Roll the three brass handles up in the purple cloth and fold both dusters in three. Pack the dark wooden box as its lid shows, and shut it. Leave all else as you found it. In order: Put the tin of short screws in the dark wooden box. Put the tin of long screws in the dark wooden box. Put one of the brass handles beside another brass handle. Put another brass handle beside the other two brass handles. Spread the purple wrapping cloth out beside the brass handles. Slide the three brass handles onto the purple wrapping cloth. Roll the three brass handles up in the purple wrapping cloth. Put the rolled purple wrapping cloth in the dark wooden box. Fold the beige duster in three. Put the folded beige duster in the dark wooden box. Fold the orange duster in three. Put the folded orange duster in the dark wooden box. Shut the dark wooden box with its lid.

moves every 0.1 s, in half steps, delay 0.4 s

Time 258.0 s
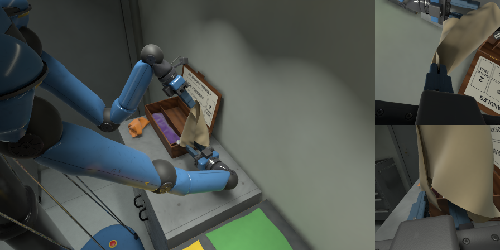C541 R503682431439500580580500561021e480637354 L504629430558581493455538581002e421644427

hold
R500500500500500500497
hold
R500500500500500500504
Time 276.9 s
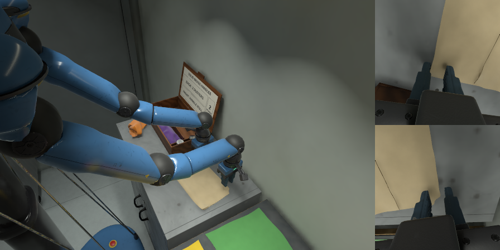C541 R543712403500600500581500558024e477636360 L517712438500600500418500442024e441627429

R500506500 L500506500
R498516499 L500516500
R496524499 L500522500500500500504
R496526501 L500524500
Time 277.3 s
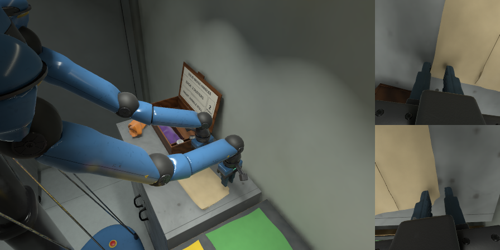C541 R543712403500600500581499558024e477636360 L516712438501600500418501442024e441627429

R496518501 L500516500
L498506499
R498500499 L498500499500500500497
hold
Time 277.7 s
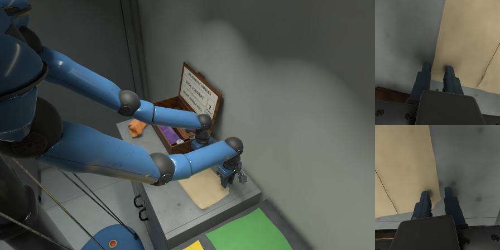C541 R542716402500600500581500558024e478636360 L516716438501600500418500442024e445623429

hold
hold
hold
hold
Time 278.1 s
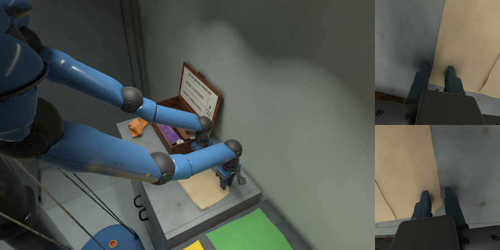C541 R542718403500600500581500558024e478636360 L516718438501600500418500442028e446622430

hold
R500500500 L500502500
R500502500 L500506500
R500504500 L498504499
R500506500 L498504499
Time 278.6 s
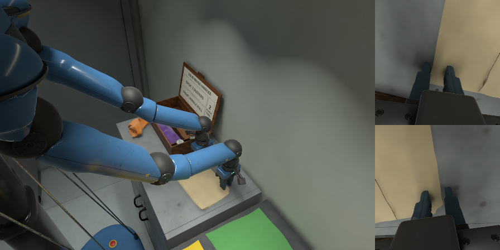C541 R542718403500600500581500558024e478636360 L516718438501600500418500442025e446622429

hold
R500506500
hold
hold
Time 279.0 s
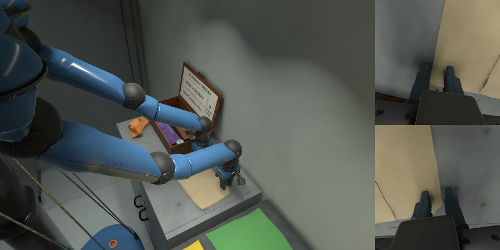C541 R542718403500600500581499558024e478635361 L516718438501600500418500442025e448618430

hold
hold
hold
hold
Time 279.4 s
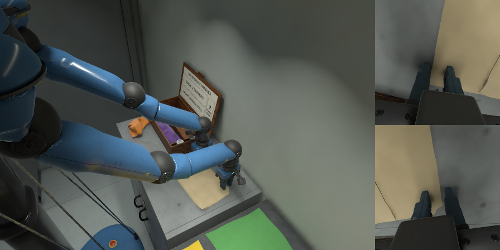C541 R542718403500600500581500558024e478635361 L516718438501600500418501442025e449617430

hold
L498506499
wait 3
R498506499500500500495 L498508499500500500495
hold
R497508497500500500491 L497508497500500500490
R495508496 L493508496
R493506496499500502494 L493506496500500500493
R492508493 L491508495
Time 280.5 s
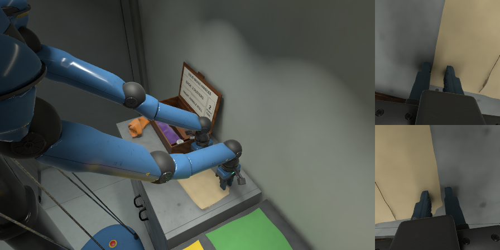C541 R542718403501600500581499558024e478635361 L516718438501600500418501442025e449617430

R493508494500500500495 L491508495500500500496
R492508493 L489508495
L491508495499500502495
R493508494 L493508496499500502495
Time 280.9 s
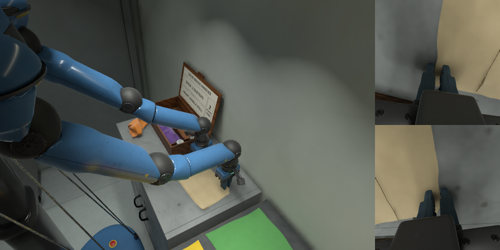C541 R541718402500600500581500558012e477636360 L516718437501600500418501442011e444624429

hold
R497510497 L494508498
hold
hold
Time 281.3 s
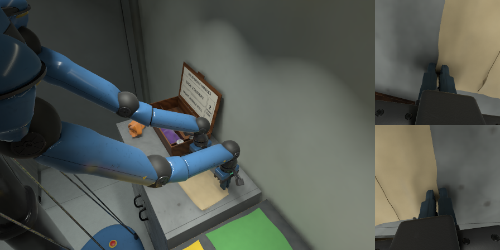C541 R540718401501600500581499558008e475638359 L515718437501600500419501442008e442627428

hold
hold
R495500496 L494500498
R493490494 L492490498
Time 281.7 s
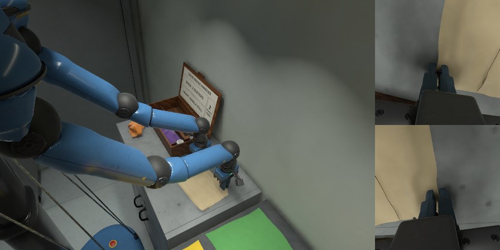C541 R540718401501600500581499558008e475638359 L514718436501600500419501442008e441627428

R493484494 L491484495
R493478496500500500495 L493480496
R493476496 L493478496
R493478496 L495478496
L497486497
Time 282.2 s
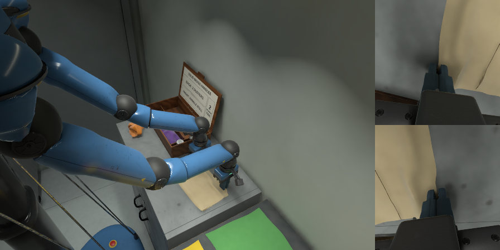C541 R539717401501600500581500558004e473640357 L514716436501600500419501442002e437632428

R500496500
hold
R500500500
hold
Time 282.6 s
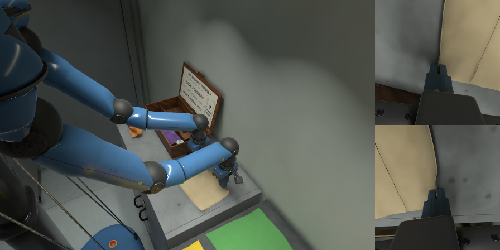C541 R538712400501600500581499558002e471642356 L512712435501600500419501442002e435634427

hold
hold
R493488496 L491488495501500498500
R486476490502500499500 L484476489501500496500
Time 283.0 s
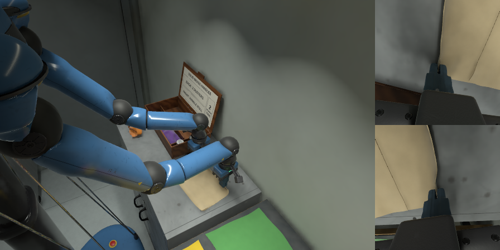C541 R538712400501600500581500558002e471641356 L512712435501600500418501442002e435634427

R483474487503500497500 L481474488503500497500
R481476486503500497500 L479476486503500497500
R479480486503500497500 L479480486503500497500
R479484486503500497500 L479486486503500497500
